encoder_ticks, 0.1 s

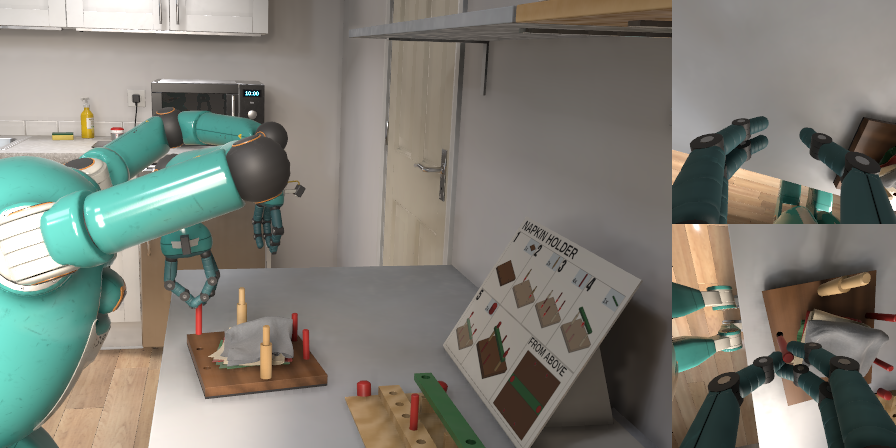R joints 135 44 -79 135 99 -81 121, 308 -1 117, 14 4 -99, 99 -2 14, 0, tips 0 -7 144, 12 11 147, -12 -3 142. L joints 128 90 -88 112 -72 89 -26, 471 290 144, -1 0 -100, 26 -97 -1, 34, tips 0 26 146, 12 -25 147, -12 -25 146. Torso joints 358. Base. Camera 295 -1336 559, 19 96 -22, 98 -19 3
3588,2544,1149,3579,3174,1130,3427,0,0,-7,144,12,11,147,-12,-3,142,3507,3069,1043,3322,1226,3058,1753,34,0,26,146,12,-25,147,-12,-25,146,358,0,0,2048

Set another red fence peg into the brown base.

3576,2538,1138,3584,3152,1136,3435,0,0,15,131,12,-19,130,-12,-14,134,3507,3069,1043,3322,1226,3058,1754,34,0,26,145,12,-25,147,-12,-25,146,358,0,0,2048
